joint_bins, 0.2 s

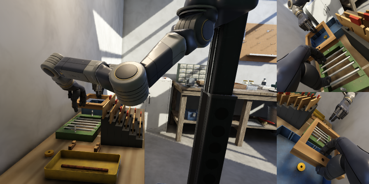R joints -3 53 47 47 9 -112 -112, 552 -186 117, 0 21 -98, -2 98 21, 25, tips 15 26 124, 24 66 126, 7 66 125, -10 43 56, -22 42 51. L joints 39 58 -68 64 94 -78 -74, 536 133 142, 1 -13 -99, -3 99 -13, 43, tips 15 -18 124, 24 -76 126, 7 -76 126, -10 -40 66, -22 -39 60. Torso joints 654. Base. Camera 209 765 369, 9 -97 -21, -99 -10 7

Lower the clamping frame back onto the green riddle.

104 123 137 141 130 133 139 26 128 128 128 128 128 128 128 128 128 128 128 128 128 128 128 134 137 123 131 121 120 132 115 128 128 128 128 128 128 128 128 128 128 128 128 128 128 128 128 128 128 128
